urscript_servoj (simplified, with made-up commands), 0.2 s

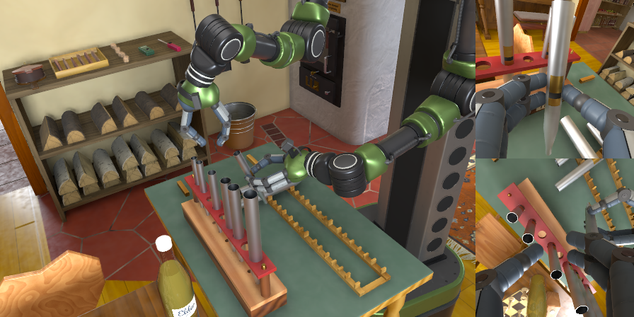R joints -33 32 82 -26 -93 -133, 597 66 277, -10 4 -99, -93 36 11, 25, tips 0 -21 145, 12 21 146, -12 21 147. L joints 9 -14 94 84 -76 9, 513 100 165, 84 -45 -31, -43 -89 14, 13, tips 0 15 145, 12 -15 146, -12 -15 146. Torso joints 629. Base. Camera 781 863 767, -24 -79 -56, -93 35 -8
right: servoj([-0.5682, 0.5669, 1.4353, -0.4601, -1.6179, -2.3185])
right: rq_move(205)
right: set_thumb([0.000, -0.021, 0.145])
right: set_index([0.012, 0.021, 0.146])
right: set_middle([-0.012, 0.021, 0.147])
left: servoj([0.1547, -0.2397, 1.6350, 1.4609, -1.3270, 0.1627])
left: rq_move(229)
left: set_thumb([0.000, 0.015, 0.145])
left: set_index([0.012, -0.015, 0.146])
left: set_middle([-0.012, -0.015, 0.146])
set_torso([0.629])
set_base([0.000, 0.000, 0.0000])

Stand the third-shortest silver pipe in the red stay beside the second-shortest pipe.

right: servoj([-0.6579, 0.5758, 1.4749, -0.5534, -1.7619, -2.1570])
right: set_thumb([0.000, -0.020, 0.145])
right: set_index([0.012, 0.020, 0.146])
right: set_middle([-0.012, 0.021, 0.146])
left: servoj([0.1502, -0.2029, 1.5293, 1.6046, -1.2678, -0.1647])
left: rq_move(255)
left: set_thumb([0.000, 0.000, 0.139])
left: set_index([0.012, -0.002, 0.141])
left: set_middle([-0.012, -0.002, 0.141])
set_base([0.000, 0.000, -0.0004])
